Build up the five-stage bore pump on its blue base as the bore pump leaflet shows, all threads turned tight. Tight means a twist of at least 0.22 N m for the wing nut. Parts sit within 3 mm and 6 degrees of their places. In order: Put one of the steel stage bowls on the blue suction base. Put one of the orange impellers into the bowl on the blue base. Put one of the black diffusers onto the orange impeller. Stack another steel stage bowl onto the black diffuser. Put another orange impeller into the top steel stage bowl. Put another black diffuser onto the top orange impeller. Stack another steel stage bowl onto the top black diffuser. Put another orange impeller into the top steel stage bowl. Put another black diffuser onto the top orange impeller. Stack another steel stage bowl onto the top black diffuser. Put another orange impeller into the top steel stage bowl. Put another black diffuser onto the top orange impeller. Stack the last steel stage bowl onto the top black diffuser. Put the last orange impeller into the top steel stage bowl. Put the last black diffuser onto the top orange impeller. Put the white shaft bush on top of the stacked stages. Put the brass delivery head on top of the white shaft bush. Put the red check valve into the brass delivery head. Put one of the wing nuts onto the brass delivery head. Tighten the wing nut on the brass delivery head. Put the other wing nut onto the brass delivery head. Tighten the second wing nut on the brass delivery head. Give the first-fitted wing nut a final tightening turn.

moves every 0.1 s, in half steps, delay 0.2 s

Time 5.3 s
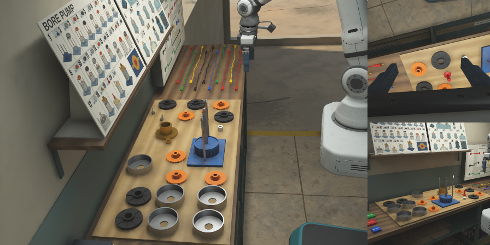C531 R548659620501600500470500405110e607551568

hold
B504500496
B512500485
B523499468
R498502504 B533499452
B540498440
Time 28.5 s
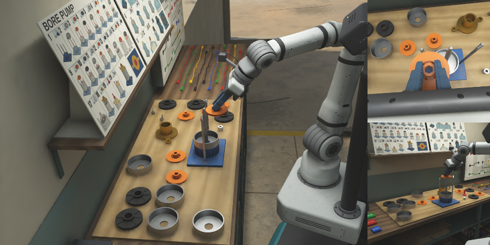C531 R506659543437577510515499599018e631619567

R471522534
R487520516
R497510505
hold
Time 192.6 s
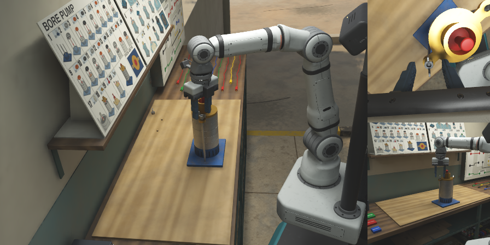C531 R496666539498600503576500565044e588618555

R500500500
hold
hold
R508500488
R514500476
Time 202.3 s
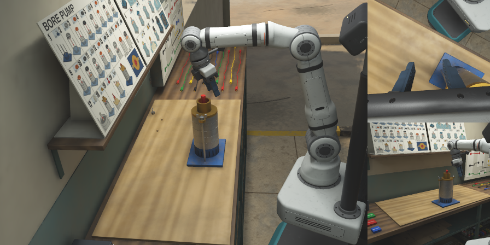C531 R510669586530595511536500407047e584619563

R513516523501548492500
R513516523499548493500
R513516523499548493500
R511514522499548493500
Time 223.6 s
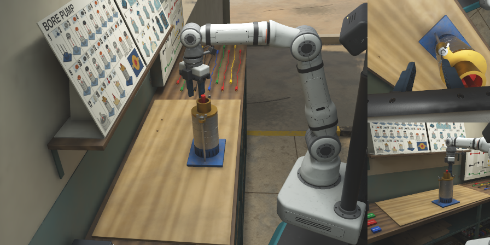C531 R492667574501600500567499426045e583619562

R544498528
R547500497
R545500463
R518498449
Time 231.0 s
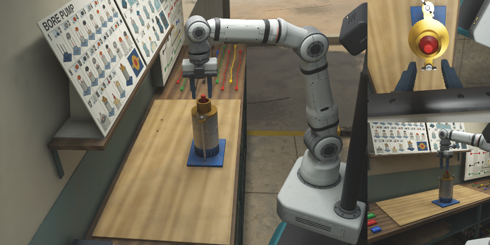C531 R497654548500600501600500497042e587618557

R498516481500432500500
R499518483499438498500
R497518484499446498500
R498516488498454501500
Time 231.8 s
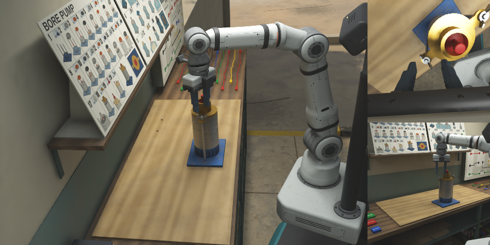C531 R496661541500600500567499575042e587618556

R499530496500490500500
R499522498500498500500
hold
hold
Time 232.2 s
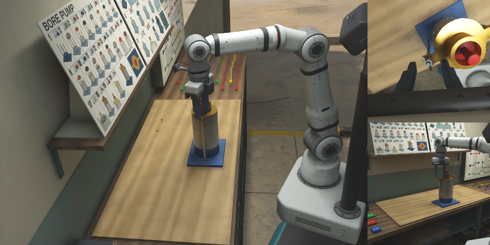C531 R496667540501600501552499585042e587618555

hold
R502500499500500500478
hold
hold
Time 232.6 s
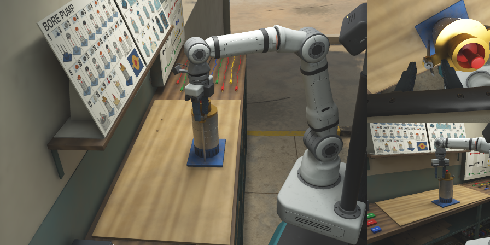C531 R496668540501600501552499585042e587618555

hold
hold
hold
R498500501500508500500
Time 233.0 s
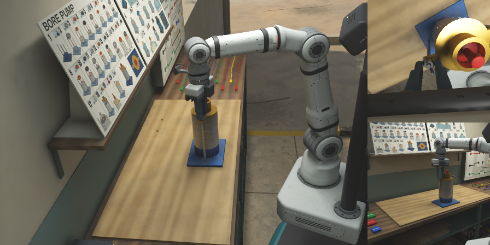C531 R496668539500600501552499585020e587618555

R498500501500544500500
R500500500500584500500
R502498499500606500500
R500498500500610500500
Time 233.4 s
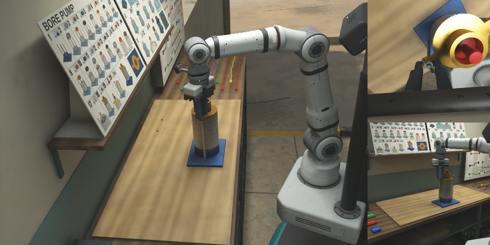C531 R496668540500600501569499573020e587618555

R500498500500612500497
R500498500500606500508
R500498500500576500500
R500498500500544500500
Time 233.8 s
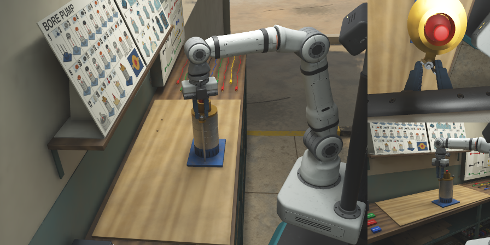C531 R496668540500600500600500502021e587618555

R500498500500528500500
R500498500500526500500
R500498500500526500500
R500498500500524500500
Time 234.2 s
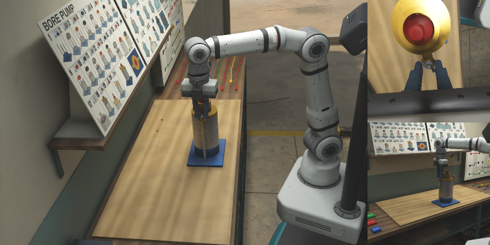C531 R496668540500600501596500471021e587618555

R500498500500516500500
hold
hold
R500498500500502500521
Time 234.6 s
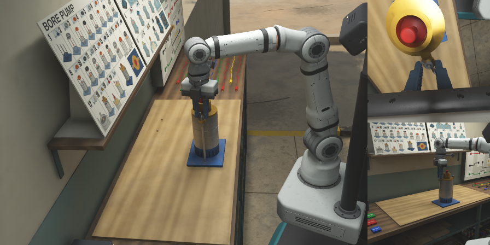C531 R496668540500600501592500460021e587618555

hold
hold
hold
hold
hold
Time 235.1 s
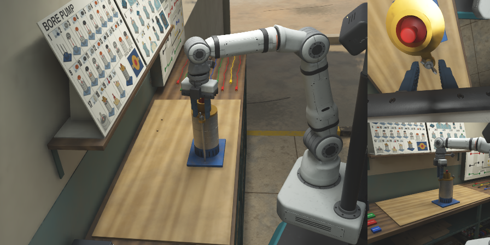C531 R496668540500600501591500459037e587618555

R502498499
R502482499
R502462499
R503442500
R510430500
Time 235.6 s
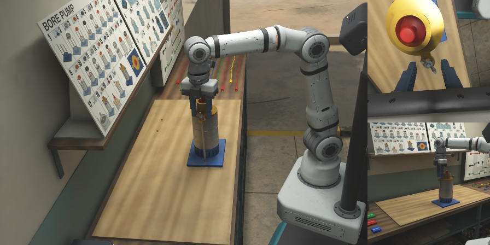C531 R496666539500600501591500459042e587618555

R530432496
R552444491
R568460488
R575476487
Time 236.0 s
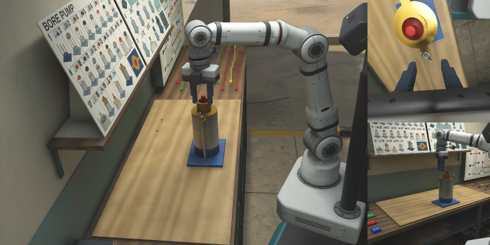C531 R499653539500600501591500459042e587618555

R577484486
R572486487
R558488491
R542492494
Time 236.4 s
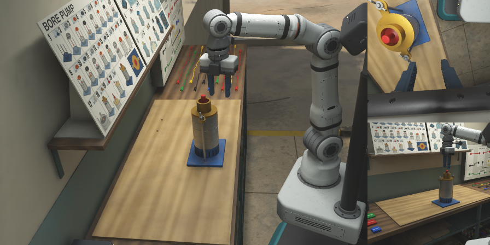C531 R514647536500600501591500459042e600616557

R520496496
R506498498
hold
R500500500
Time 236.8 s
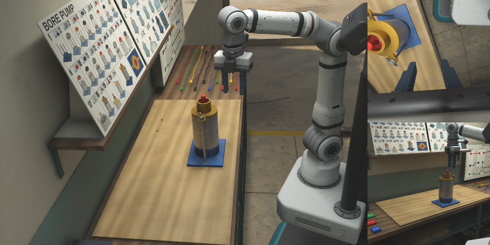C531 R523645535500600501591500459042e608616559

hold
hold
hold
hold
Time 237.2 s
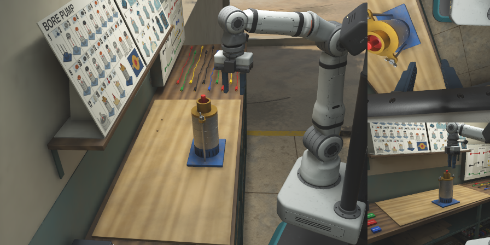C531 R523645535500600501591500459042e608616559

hold
hold
hold
hold
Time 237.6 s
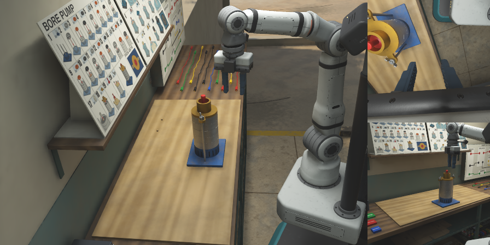C531 R523645535500600501591500459042e608616559

done
